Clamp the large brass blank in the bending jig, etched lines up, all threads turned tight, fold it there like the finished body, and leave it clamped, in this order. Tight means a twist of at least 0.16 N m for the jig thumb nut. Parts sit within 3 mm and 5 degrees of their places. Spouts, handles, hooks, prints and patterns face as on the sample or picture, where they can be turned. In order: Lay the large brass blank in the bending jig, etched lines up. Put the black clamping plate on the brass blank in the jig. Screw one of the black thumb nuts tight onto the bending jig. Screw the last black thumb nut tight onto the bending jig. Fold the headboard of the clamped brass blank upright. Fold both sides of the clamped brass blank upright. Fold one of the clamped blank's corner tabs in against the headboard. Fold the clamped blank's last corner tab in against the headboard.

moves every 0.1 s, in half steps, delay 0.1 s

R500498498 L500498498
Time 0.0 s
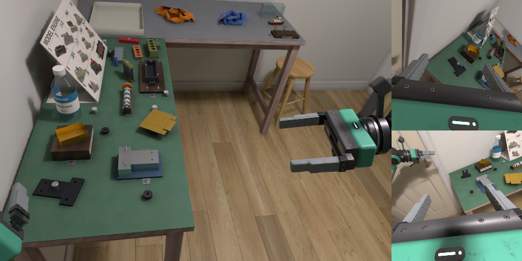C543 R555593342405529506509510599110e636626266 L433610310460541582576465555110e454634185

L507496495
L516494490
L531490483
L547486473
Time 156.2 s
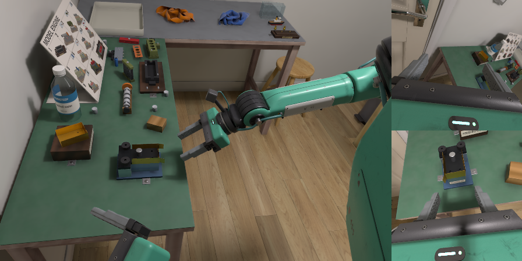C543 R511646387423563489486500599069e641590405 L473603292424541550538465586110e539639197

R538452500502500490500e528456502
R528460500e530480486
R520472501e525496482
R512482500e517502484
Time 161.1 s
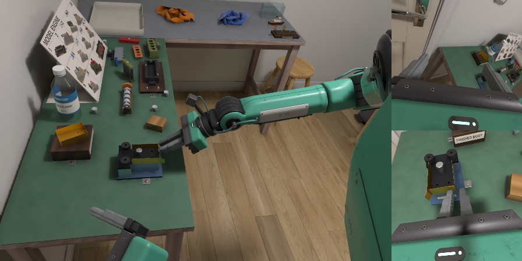C543 R496655391419557489486499599012e630601405 L472603292424541550538465586110e538640197

R534498461
R528498448
R517496442
R509498441
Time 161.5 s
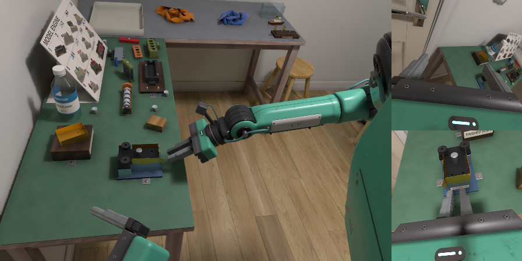C543 R502655382419557489486499599012e637603398 L473603292424541550538465586110e538640197

R504498446
R494498463
R485498479
R487500494
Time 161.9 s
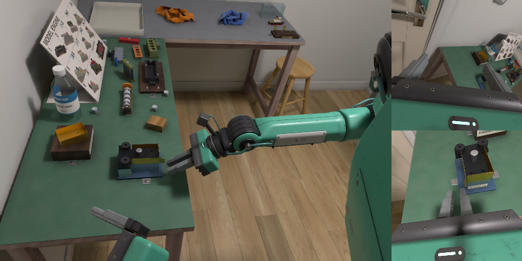C543 R502655372419557489486499599012e638611388 L473603292424541550538465586110e538640198

R491498503
R497498508
R498498510
R498498512
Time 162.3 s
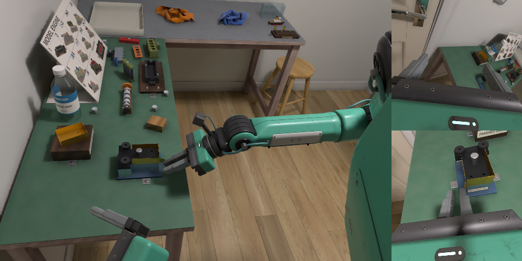C543 R500655373419557489486499599012e636613388 L472603292424541550538465586110e538640198

R496498514500500500500
R494498515
R494498515
R492498513
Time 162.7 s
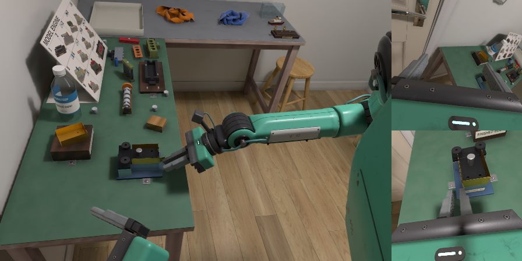C543 R499655375419557488485500599012e635611391 L473603292424541550538465586110e538640198

R492498513
R488498510
R487498506e487504504
R488496500
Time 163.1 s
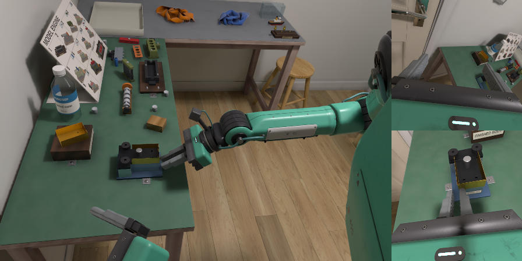C543 R498655377419557488485500599012e634611392 L473603292424541550538465586110e538640198

R490496500
hold
hold
R498496500
R504496501
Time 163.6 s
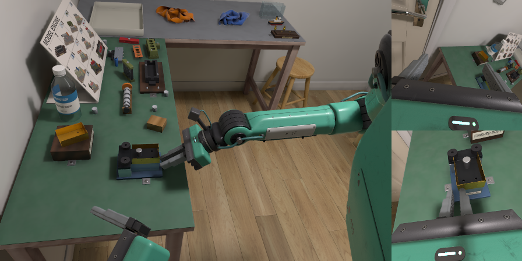C543 R498655377419558488486500599012e633611393 L473603292424541550538465586110e538639198

R512498500
R516498500
R512496500
hold
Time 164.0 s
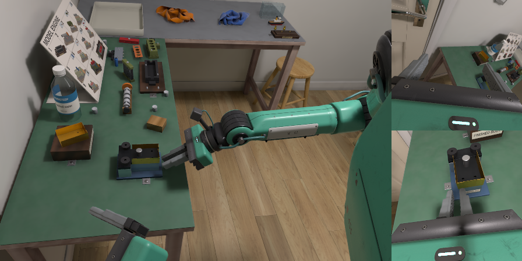C543 R499655377419557489486500599012e635609393 L472603292424541550538465586110e538639197

hold
hold
R508498499500500500540
R516494500500500500540
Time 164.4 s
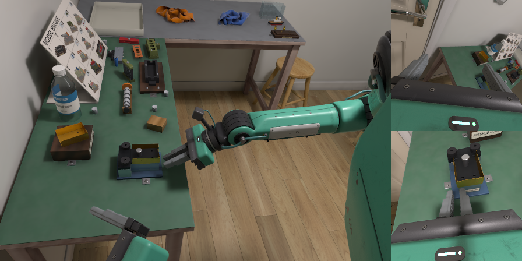C543 R500655378419557489486499599012e635609393 L472603292424541550538465586110e539639197

R528486500500500500540
R536478502500500498527
R544466505501500492500
R550456506502500488500
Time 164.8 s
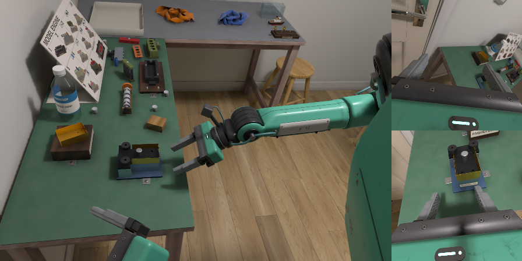C543 R506651378420558489486500599070e640605393 L473603292424541550538465586110e539639197

R550450506502500486500e531442525
R546448505502500486500e526440526
R538454504502500490500e524450518
R528462500e521462507
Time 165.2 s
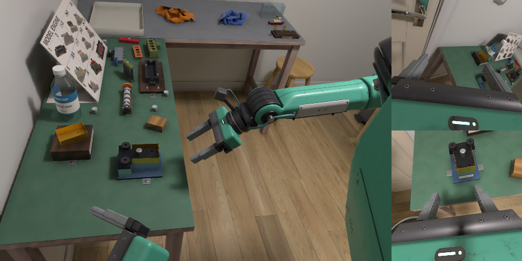C543 R517641380426566489486500599070e647592398 L472603292424541550538465586110e539639197

R518472501
R512480500
hold
hold
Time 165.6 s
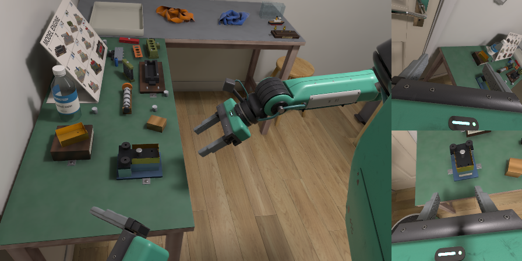C543 R520636381427567489486500599070e651586399 L472603292424541550538465586110e539639197

hold
hold
hold
hold
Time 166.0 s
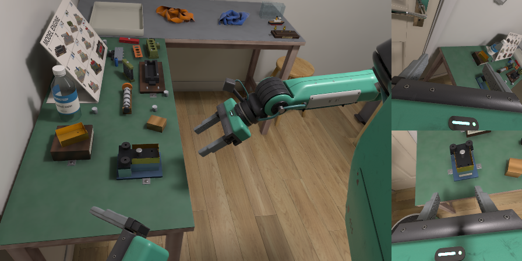C543 R520636380426567489486500599070e651586399 L472603292424541550538465586110e539639197

hold
hold
hold
hold
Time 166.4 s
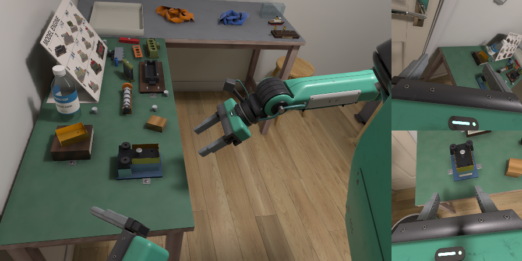C543 R520636380426567489486500599070e651586399 L472603292424541550538465586110e539639197

done
